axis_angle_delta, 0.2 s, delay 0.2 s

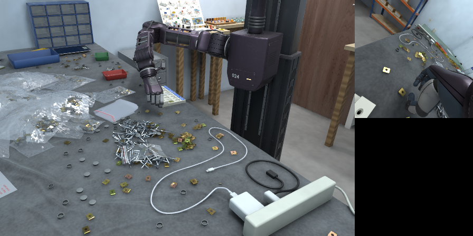R 447 -182 35, 0 0 -100, 41 91 -1, 9, tips 14 24 90, 14 55 92, 5 37 62, -8 34 55, -17 33 50. Base. Camera 1184 550 512, -68 -58 -45, -65 76 1

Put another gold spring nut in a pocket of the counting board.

position: -0.4 0.4 -3.4; rotation: 0.04 -0.02 -1.00 9.9; gripper: 1.2; thumb: 0.0 -0.2 0.1; index: 0.0 0.2 0.0; middle: 0.0 0.0 0.0; ring: 0.0 0.0 -0.1; little: 0.0 0.0 0.0
